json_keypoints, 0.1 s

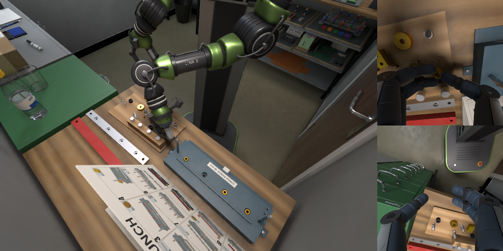R 147 -295 103, 0 0 -100, -5 100 0, 42, tips 0 -30 146, 12 29 147, -12 29 146. L 417 -96 39, 0 0 -100, 59 80 0, 6, tips 0 10 130, 12 -15 131, -12 -10 131. Base. Camera 733 97 604, -55 -17 -82, -33 95 2
{"right": {"points": [147.0, -294.3, 222.8, 148.6, -325.8, 102.9, 145.5, -263.7, 102.7], "thumb": [0.0, -30.2, 145.8], "index": [11.5, 29.2, 146.8], "middle": [-11.5, 29.1, 146.2]}, "left": {"points": [416.6, -95.8, 158.8, 424.4, -85.3, 38.8, 409.1, -105.9, 38.7], "thumb": [0.0, 10.3, 129.7], "index": [11.5, -15.4, 130.9], "middle": [-11.5, -9.7, 130.7]}, "base": [0.0, 0.0, 0.000]}

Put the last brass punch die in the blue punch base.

{"right": {"points": [147.1, -294.0, 222.8, 148.7, -325.6, 102.9, 145.6, -263.6, 102.6], "thumb": [0.0, -30.1, 145.9], "index": [11.5, 28.9, 146.8], "middle": [-11.5, 29.3, 146.2]}, "left": {"points": [413.9, -52.4, 173.2, 420.2, -42.3, 53.3, 407.9, -62.0, 53.2], "thumb": [0.0, 8.7, 129.1], "index": [11.5, -14.6, 130.1], "middle": [-11.5, -9.1, 130.2]}, "base": [0.0, 0.2, 0.000]}
